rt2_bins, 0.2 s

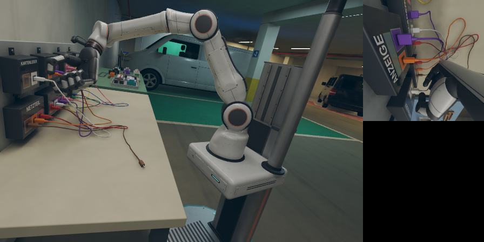R 705 -234 1059, 77 62 -17, -23 2 -97, 10, tips 25 45 155, 25 90 157, 9 62 105, -14 57 94, -30 55 84. Base. Camera 647 534 1210, -50 -80 -31, -86 47 18

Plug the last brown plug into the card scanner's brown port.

0 120 121 131 109 133 128 238 128 128 128 128 128 128 128 128 128 128 128 128 128 128 128 128 128 128
